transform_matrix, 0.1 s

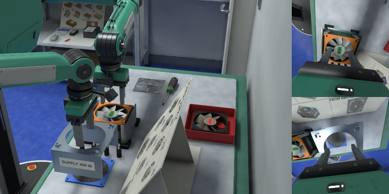R 508 -370 176, 1 0 -100, 0 -100 0, 72. L 506 -117 129, 0 0 -100, 100 0 0, 58. Base. Camera 859 -1146 795, -19 84 -52, 98 22 0
right matrix: 1.000 0.003 0.007 0.508 0.003 -1.000 -0.004 -0.370 0.007 0.004 -1.000 0.176; gripper: 0.072
left matrix: -0.005 1.000 0.001 0.506 1.000 0.005 0.002 -0.117 0.002 0.001 -1.000 0.129; gripper: 0.058
base: 0.000 0.000 0.000

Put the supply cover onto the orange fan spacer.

right matrix: 1.000 0.004 0.006 0.507 0.004 -1.000 -0.001 -0.317 0.006 0.001 -1.000 0.189; gripper: 0.076
left matrix: -0.006 1.000 0.000 0.508 1.000 0.006 0.000 -0.071 0.000 0.000 -1.000 0.142
